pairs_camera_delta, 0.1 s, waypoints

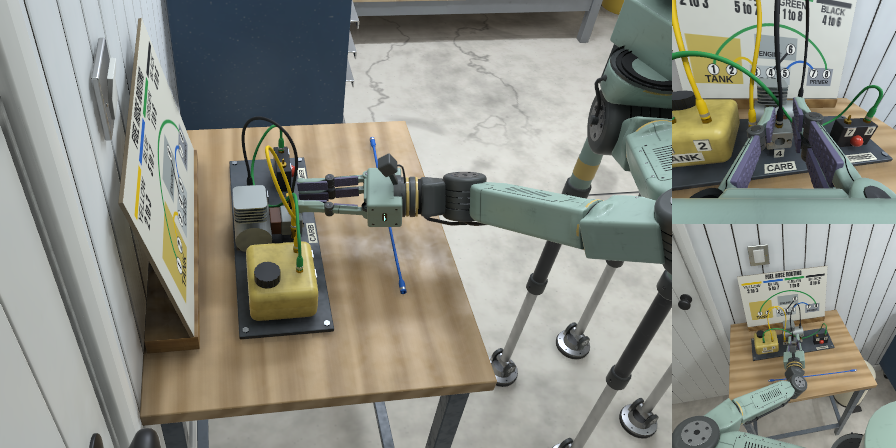R -43 -41 1113, -100 1 7, 4 -76 65, 22. Base. Camera 845, 5 -71 -70

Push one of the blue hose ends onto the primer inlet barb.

position x=+1 y=-48 z=+37 rotation rx=+27.1 ry=+6.2 rz=-23.4 grip=+4 | base forward=+0 left=+0 turn_left=+0.0
